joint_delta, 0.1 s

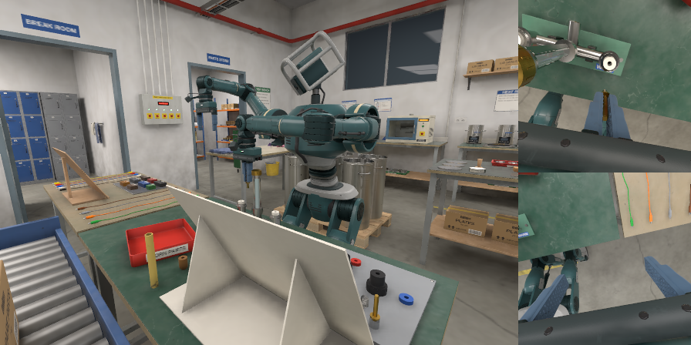R joints 24 131 -11 111 131 -92 9, 285 -437 363, 0 0 -100, 0 -100 0, 110. L joints 92 1 -87 96 -87 93 -84, 354 -85 179, -1 0 -100, 2 -100 0, 7. Torso joints 371. Base. Camera 984 591 395, -70 -68 -20, -70 72 -2

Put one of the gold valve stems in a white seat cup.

R501500499500500500500500 L486501486447480485437493 B500500500
